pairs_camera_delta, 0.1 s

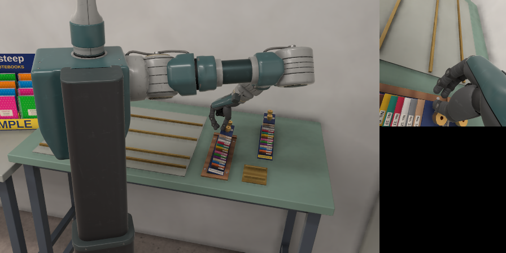R 108 -1 1447, -5 87 48, -86 -28 42, 8, tips 14 35 125, 23 57 126, 6 58 126, -10 41 63, -21 39 57. Base. Camera 768, 4 -88 -48

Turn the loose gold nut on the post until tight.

position x=-6 y=-8 z=-6 rotation rx=+0.1 ry=-0.1 rz=+0.0 grip=+1 thumb thumb_x=-1 thumb_y=-1 thumb_z=+0 index index_x=+0 index_y=+0 index_z=+0 middle middle_x=+0 middle_y=-1 middle_z=+0 ring ring_x=+0 ring_y=+0 ring_z=+2 little little_x=+0 little_y=+0 little_z=+2 | base forward=+0 left=+0 turn_left=+0.0
